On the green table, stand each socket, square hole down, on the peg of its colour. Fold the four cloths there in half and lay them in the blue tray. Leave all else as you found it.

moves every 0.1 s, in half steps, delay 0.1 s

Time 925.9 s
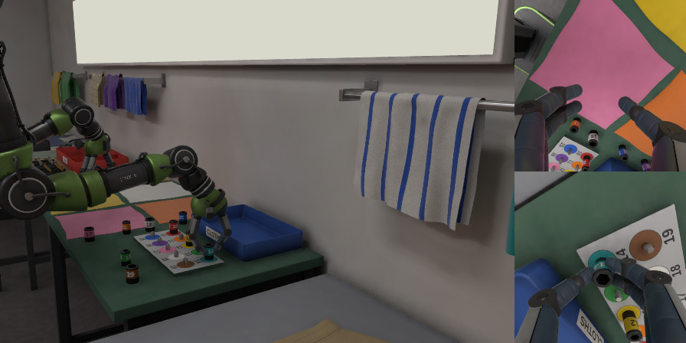C512 R469611536501600501403501478014t500485646i512515646m488518647e383559480 L374588619500600500542500591045t500532645i512470647m488470647e300560556

Rt500497500i500504500m500504500
Rt500490500i500508500m500508500
Rt500487499i500509500m500508500
Rt500491500m500504500
hold
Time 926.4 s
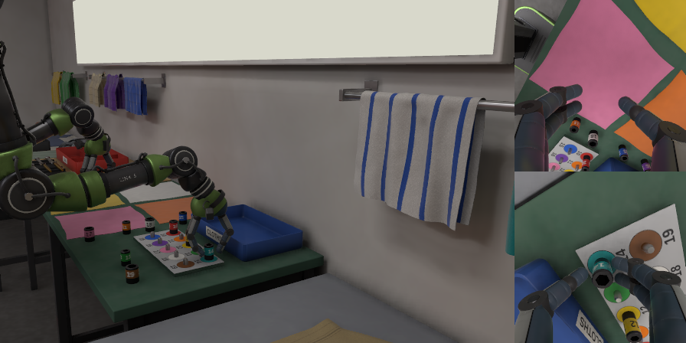C512 R469611536500600501403501478034t500474645i512524646m488526647e383559480 L374588619500600500542500591045t500532645i512470647m488470647e300560556

hold
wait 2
R500490500t500499500i500502500m500501500
R500478500
R498454499498500500500
R489440498m500501500
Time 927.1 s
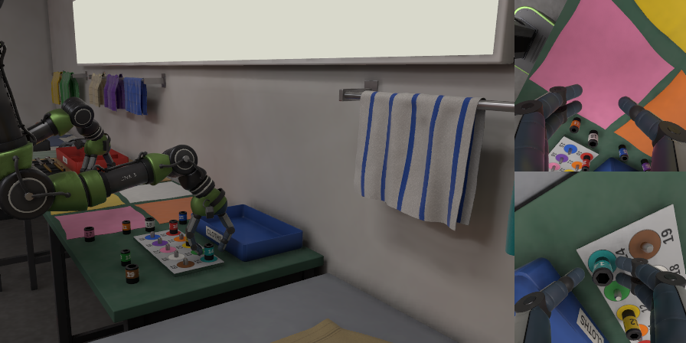C512 R469609536500600501403501478039t500471646i512527646m488527647e383559480 L374588619500600500542500591045t500532645i512470647m488470647e300560556

R465438498
R435452495
R412472492
R400488493
R396496494
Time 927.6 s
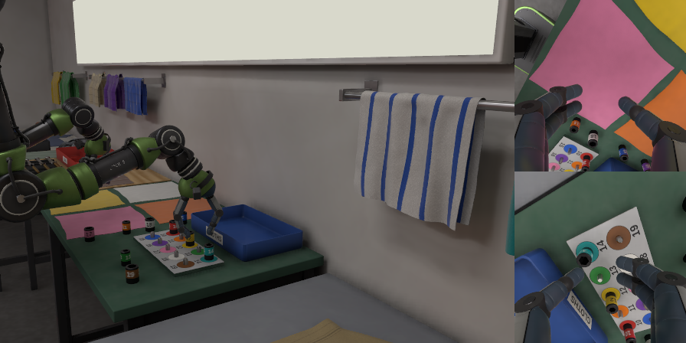C512 R460598536501600500403501478040t500471646i512528646m488528647e378560477 L374588619500600500542500591045t500532645i512470647m488470647e300560556

R395498492
R397500492
R397500492
R397500492
R398500494
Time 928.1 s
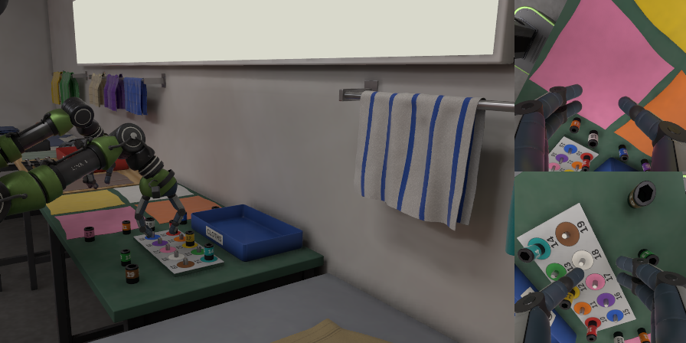C512 R437598534501600500403501478040t500471646i512528646m488528647e366560465 L374588619500600500542500591045t500532645i512470647m488470647e300560556

R408508493
R424516493
R452522495
R477524497
R494518499
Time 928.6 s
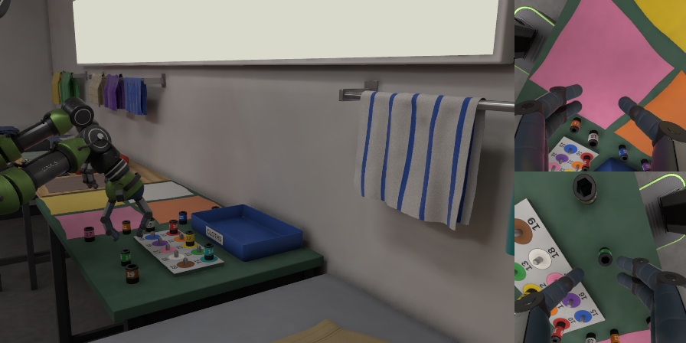C512 R418600533501600500403501478040t500471646i512528646m488528647e362559453 L374588619500600500542500591045t500532645i512470647m488470647e300560556

hold
hold
hold
R498502499t500503500i500497500m500497500
R498506499t500505499
R500516498500498500500t500502500
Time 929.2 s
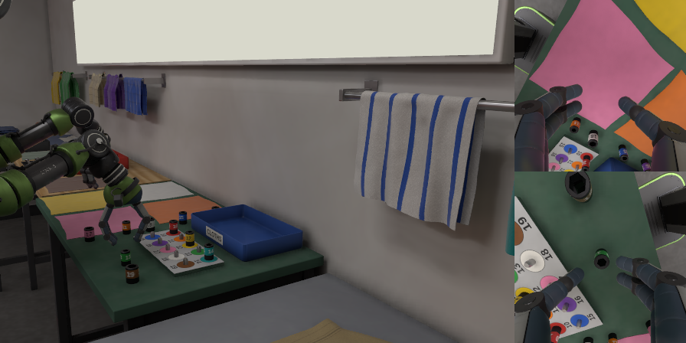C512 R417603533500600500403500478039t500471646i512527646m488527647e361559453 L374588619500600500542500591045t500532645i512470647m488470647e300560556

R500524498t500505499i500497500m500496500
R500530498t500499500i500500501m500499500
R498534499t500499500m500501500
R498534499i500501500
R498530499m500501500
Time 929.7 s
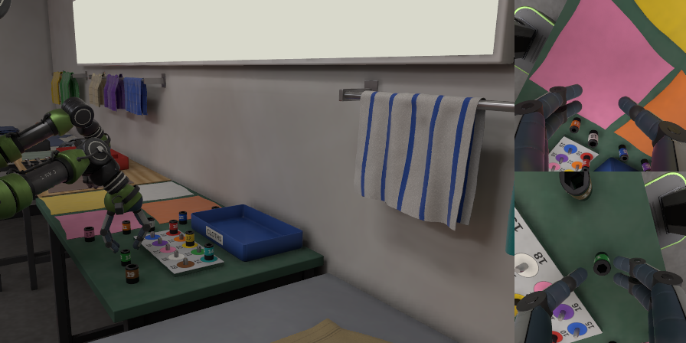C512 R417608533500600500403500477033t500475645i512525647m488524647e361558452 L374588619500600500542500591045t500532645i512470647m488470647e300560556

R498522500
R500514500
hold
R500502498
hold
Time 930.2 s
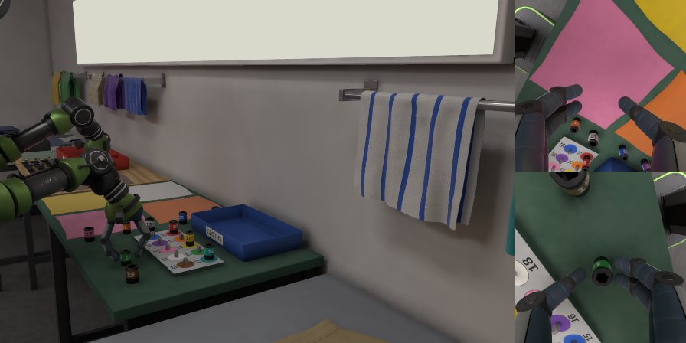C512 R417613533500600500403500477034t500474645i512525647m488525647e361558452 L374588619500600500542500591045t500532645i512470647m488470647e300560556

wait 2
Rt500503500i500496500m500496500
Rt500504500i500495500m500495500
Rt500504500i500495500m500495500
Rt500504500i500495500m500495500
Rt500504500i500495500m500495500
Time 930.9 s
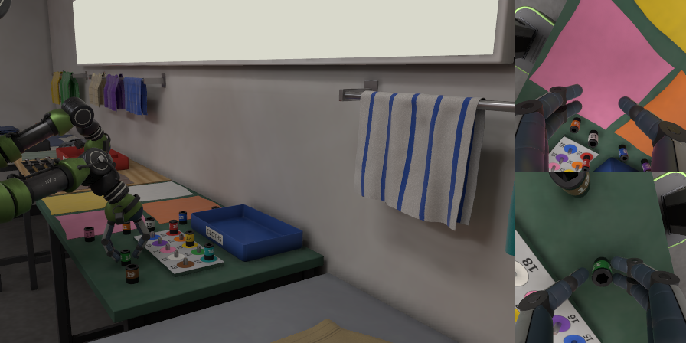C512 R417613533500600500403500477026t500478645i512521647m488521647e361558452 L374588619500600500542500591045t500532645i512470647m488470647e300560556

Rt500504500i500495500m500495500
Rt500504500i500495500m500495500
Rt500504500i500499500m500495500
Rt500499500i500501500m500495500
Rt500504498i500495498m500496498
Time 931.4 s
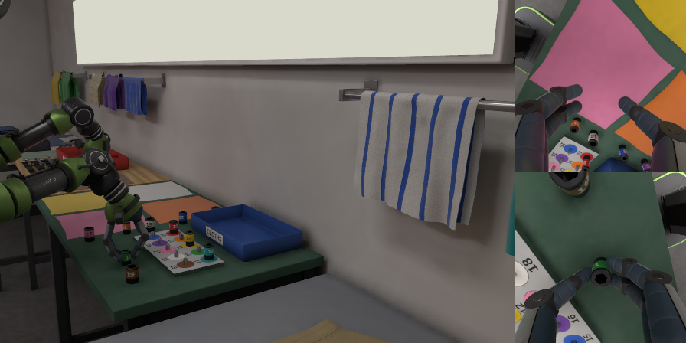C512 R417613533500600500403500477016t500483645i512516647m488515647e361558452 L374588619500600500542500591045t500532645i512470647m488470647e300560556

Rt500509497i500490497m500494497
Rt500507498i500494498m500496498
Rt500507497i500494498m500496498
Rt500508497i500493498m500494498
Rt500509496i500492497
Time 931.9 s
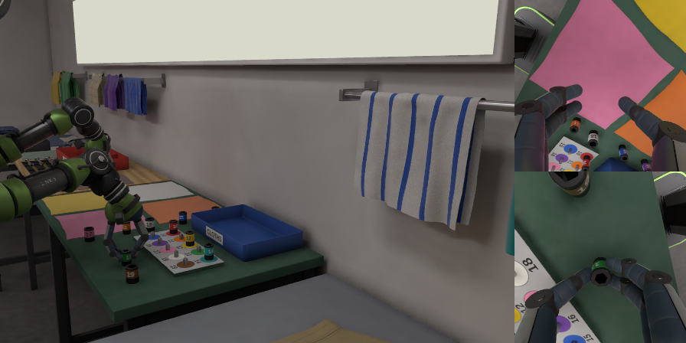C512 R417613533500600500403500477013t500484645i512515646m488513646e361558452 L374588619500600500542500591045t500532645i512470647m488470647e300560556

Rt500509497
hold
Rm500493497
R498496499
R498490499
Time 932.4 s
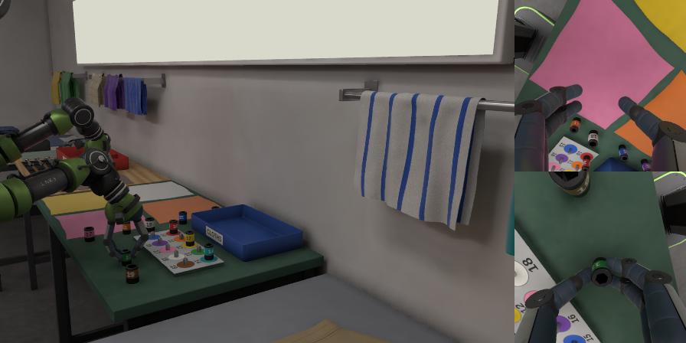C512 R417613533500600500403500477013t500484644i512515647m488513646e361558452 L374588619500600500542500591045t500532645i512470647m488470647e300560556

R498478499
R500456500
R502436500
R518422506502500501500i500491497
R536426512t500511496i500490496m500492497
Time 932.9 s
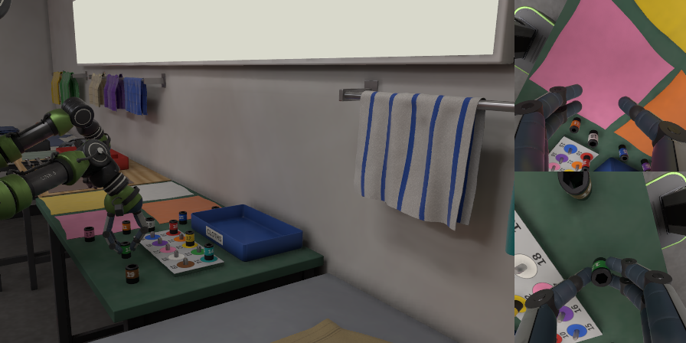C512 R417608533500600500403500477013t500484644i512515646m488513646e361558452 L374588619500600500542500591045t500532645i512470647m488470647e300560556

R563448522t500512495i500489496m500491497
R583474529t500513495i500488496
R596492532m500490496
R601498533t500512495
R598498532
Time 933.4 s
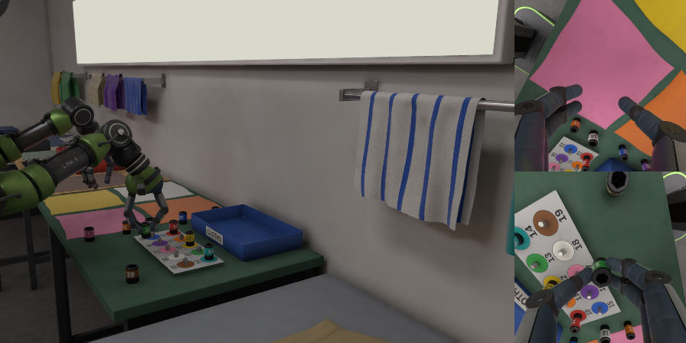C512 R429597537499600501403499477012t500485644i512515647m488513646e366560465 L374588619500600500542500591045t500532645i512470647m488470647e300560556

R598498532500502498500
R598498532
R594504531
R574522525
R549540517
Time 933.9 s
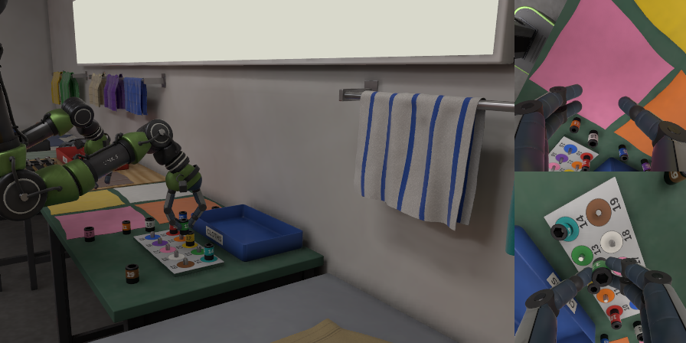C512 R454597546499600500403499478012t500485644i512515647m488513646e380560481 L374588619500600500542500591045t500532645i512470647m488470647e300560556

R524542507
R506532501 L498498499
R500518498
hold
hold
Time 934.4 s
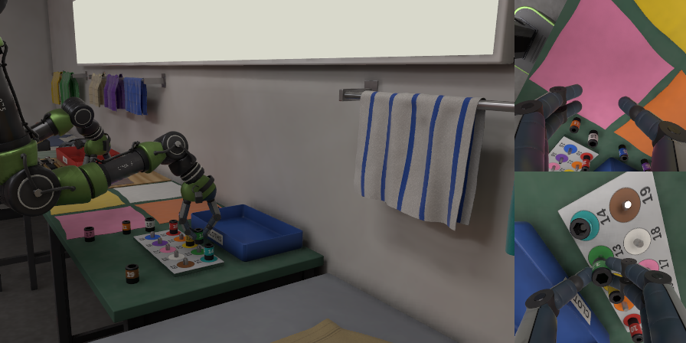C512 R461605548499600500403499478012t500485644i512515647m488513646e383559484 L374588619500600500542500591045t500532645i512470647m488470647e300560556

hold
hold
R498502499
R498506499
R498508499
R498508500
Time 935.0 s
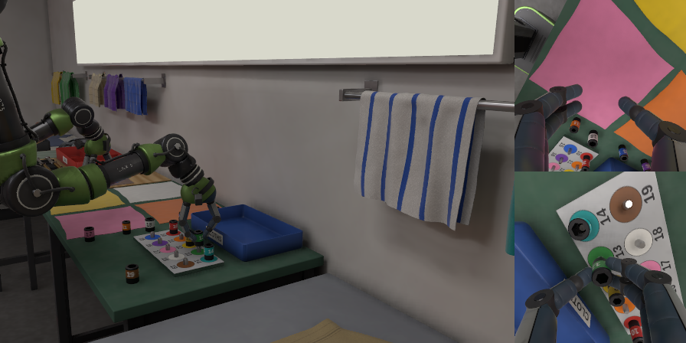C512 R461606548500600500403500478012t500485644i512515647m488513646e383559483 L374588619500600500542500591045t500532645i512470647m488470647e300560556

R498508499
R500510498i500487495
R500510498
R500508498
R498508500
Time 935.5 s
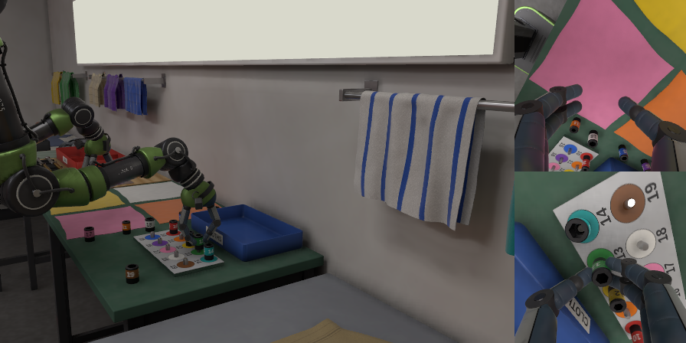C512 R461609548500600500403500478012t500485644i512515647m488513646e383559483 L374588619500600500542500591045t500532645i512470647m488470647e300560556

R498508499
R498510499
R500508498
R500506498
hold
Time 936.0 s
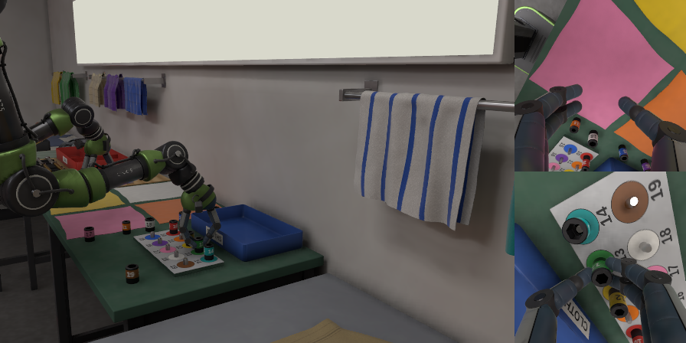C512 R461611548500600500403500478012t500485644i512515646m488513646e383559483 L374588619500600500542500591045t500532645i512470647m488470647e300560556

R498502499
hold
hold
R500498498
hold
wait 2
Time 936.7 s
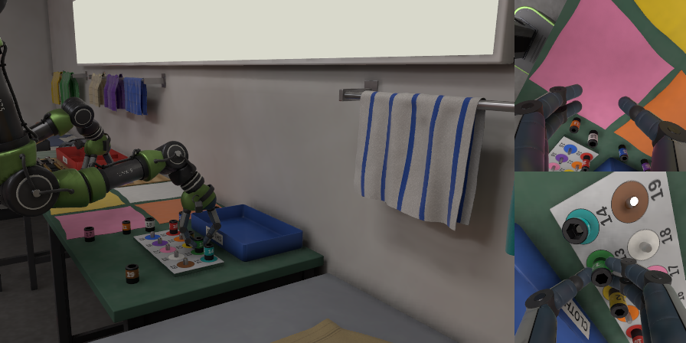C512 R461611548500600500403500478012t500485644i512515646m488513646e383559483 L374588619500600500542500591045t500532645i512470647m488470647e300560556

Rt500507498i500492497m500494498
Rt500501500i500499500m500499500
Rt500499500i500501500m500501500
Rt500498500i500502500m500503500
Rt500497500i500503500m500504500
Rt500494500i500507500m500509500
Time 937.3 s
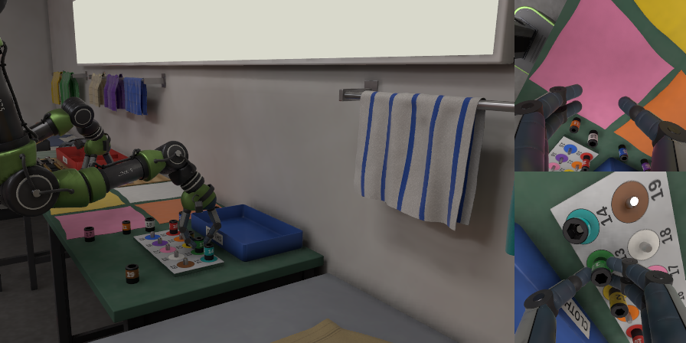C512 R461610548500600500403500478015t500483645i512516647m488514646e383559483 L374588619500600500542500591045t500532645i512470647m488470647e300560556

Rt500491500i500510500m500512500
Ri500508500m500509500
Ri500504500
hold
hold
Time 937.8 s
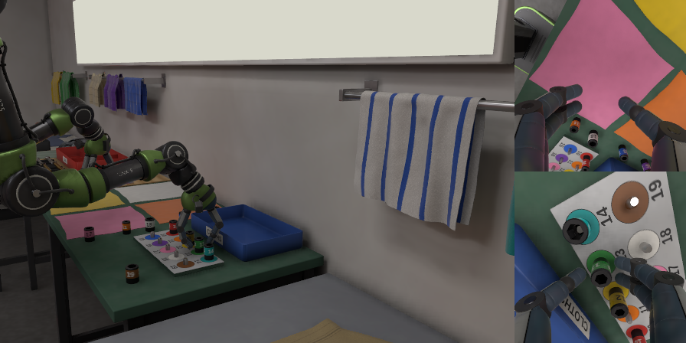C512 R461611548500600500403500478036t500473645i512526647m488527646e383559483 L374588619500600500542500591045t500532645i512470647m488470647e300560556

Rt500500501
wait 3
R498492499t500498500i500502500m500502500
R498482499t500496500i500504500m500503500
R497460497m500503500
R492444494
R477440475
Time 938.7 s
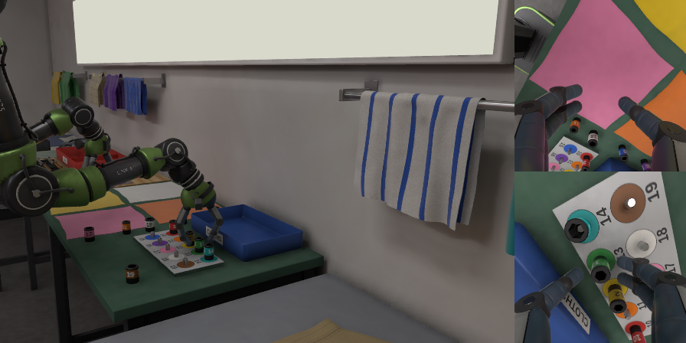C512 R461608548500600500403500478042t500470646i512529647m488529646e383559483 L374588619500600500542500591045t500532645i512470647m488470647e300560556

R458454453
R442472432500502500500
R436488423
R434496421
R434500421498502500500
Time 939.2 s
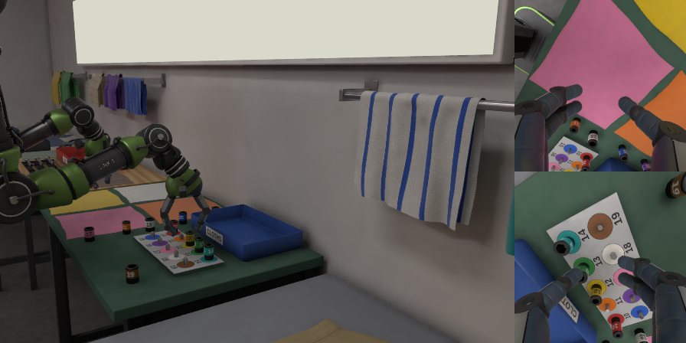C512 R452599538500600501402500478044t500469646i512530647m488530646e374561474 L374588619500600500542500591045t500532645i512470647m488470647e300560556

R434500423
R434500423498502500500
R434500423500502500500
R434502423
R440508430500502500500
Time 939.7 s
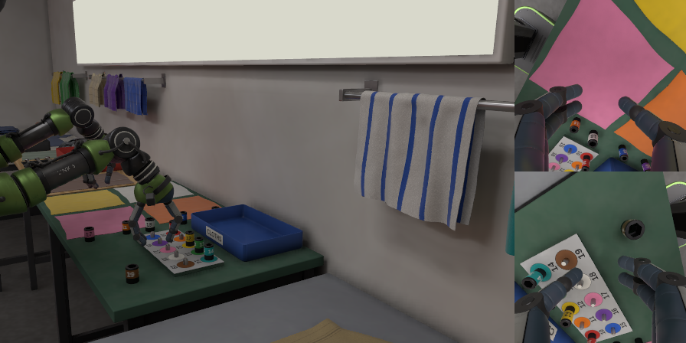C512 R439599522500600500402500480044t500469646i512530647m488530646e358559459 L374588619500600500542500591045t500532645i512470647m488470647e300560556

R451516442
R469522464
R486524485
hold
R500508500
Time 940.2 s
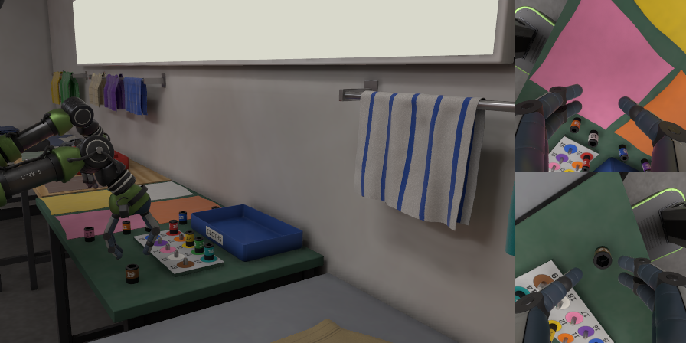C512 R428601509500600501402500481044t500469646i512530647m488530646e346555449 L374588619500600500542500591045t500532645i512470647m488470647e300560556

hold
hold
hold
R498502499t500501500i500499500
R498506499t500505499i500497499m500497500
R498514499t500502500i500498500m500498500
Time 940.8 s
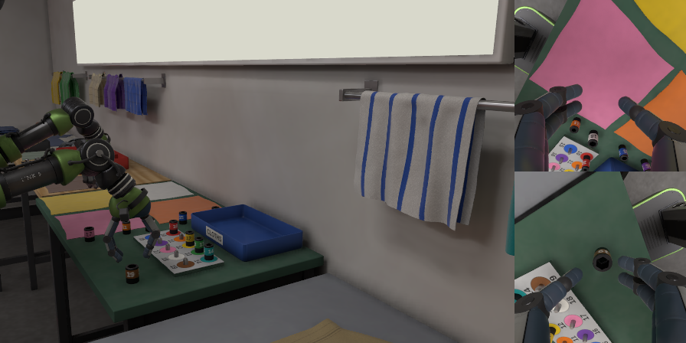C512 R428603509500600500402500481043t500469646i512530647m488530646e346555449 L374588619500600500542500591045t500532645i512470647m488470647e300560556

R496522499t500504499i500497500m500497500
R496528499t500499500i500499500m500499500
R498532500m500501500
R498532500i500501500m500501500
R498530500500502500500
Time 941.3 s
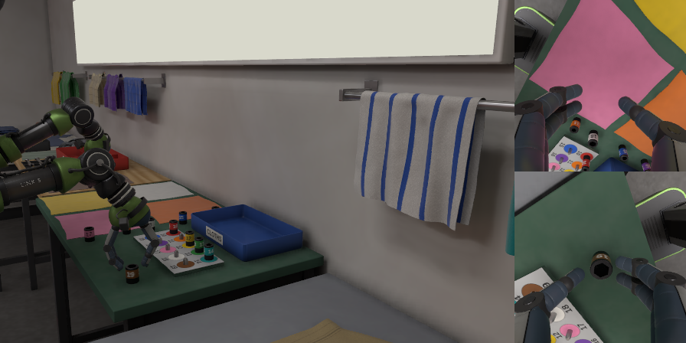C512 R428609509500600500402500481039t500471645i512527646m488528646e345555449 L374588619500600500542500591045t500532645i512470647m488470647e300560556

R498522499
R500514498
hold
hold
hold
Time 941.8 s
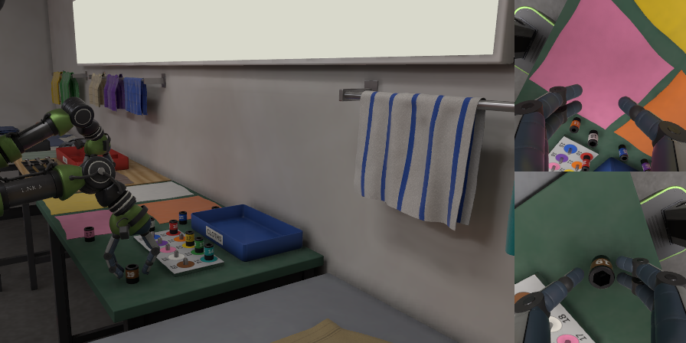C512 R428613509500600500402500481040t500471645i512528647m488528646e346555449 L374588619500600500542500591045t500532645i512470647m488470647e300560556

Rt500504500i500496500m500496500
Rt500505500i500495500m500495500
Rt500505500i500495500
Rt500505500i500495500m500495500
Rt500505500i500495500m500495500
Rt500505500i500495500m500495500
Rt500505500i500495500m500495500
